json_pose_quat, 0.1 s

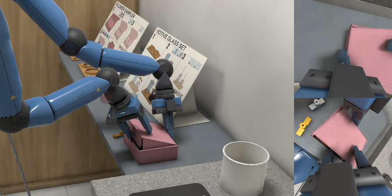R 512 -16 87, 49 8 -87, 81 -41 42, 63. L 630 26 49, 6 -46 -88, -99 -14 0, 0. Base. Camera 220 -1407 848, 20 89 -41, 98 -20 5
{"right": {"position": [0.512, -0.016, 0.087], "rotation": [0.107, 0.807, 0.531, 0.233], "gripper": 0.063}, "left": {"position": [0.630, 0.026, 0.049], "rotation": [0.159, 0.734, -0.635, 0.181], "gripper": 0.000}, "base": [0.000, 0.000, 0.000]}

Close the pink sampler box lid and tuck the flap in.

{"right": {"position": [0.506, -0.017, 0.082], "rotation": [0.104, 0.811, 0.531, 0.222], "gripper": 0.062}, "left": {"position": [0.639, 0.030, 0.074], "rotation": [0.159, 0.733, -0.635, 0.182]}}
